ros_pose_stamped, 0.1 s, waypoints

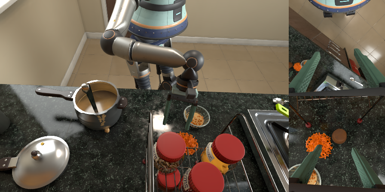R 523 -451 952, 23 -38 -89, -83 -56 2, 70. L 282 -41 1258, 0 0 -100, 0 100 0, 80. Camera 660 -771 1480, -44 47 -76, 70 72 4
right_pose: {position: {x: 0.5230, y: -0.4514, z: 0.9521}, orientation: {x: 0.860, y: -0.456, z: 0.198, w: 0.119}}
right_gripper: {position: 0.0701}
left_pose: {position: {x: 0.2818, y: -0.0413, z: 1.2576}, orientation: {x: 0.000, y: 1.000, z: -0.001, w: 0.000}}
left_gripper: {position: 0.0800}

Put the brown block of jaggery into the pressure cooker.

right_pose: {position: {x: 0.5246, y: -0.4564, z: 0.9511}, orientation: {x: 0.849, y: -0.473, z: 0.205, w: 0.117}}
